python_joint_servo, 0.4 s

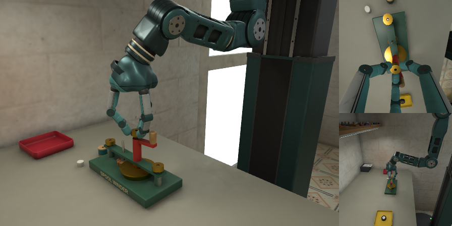R joints -8 -5 107 -23 -69 -143, 409 2 134, 0 0 -100, -89 46 0, 21, tips 0 -18 152, 16 9 152, -17 10 152. Torso joints 834. Base. Camera 628 484 340, -51 -80 -31, -84 54 0
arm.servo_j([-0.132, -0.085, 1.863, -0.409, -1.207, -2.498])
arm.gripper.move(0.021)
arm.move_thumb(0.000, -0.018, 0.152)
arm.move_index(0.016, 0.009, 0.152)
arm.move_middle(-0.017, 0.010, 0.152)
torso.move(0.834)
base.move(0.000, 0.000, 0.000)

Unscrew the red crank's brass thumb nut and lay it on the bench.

arm.servo_j([-0.218, 0.013, 1.759, -0.669, -1.561, -1.902])
arm.gripper.move(0.027)
arm.move_thumb(0.000, -0.022, 0.152)
arm.move_index(0.019, 0.011, 0.153)
arm.move_middle(-0.019, 0.011, 0.152)
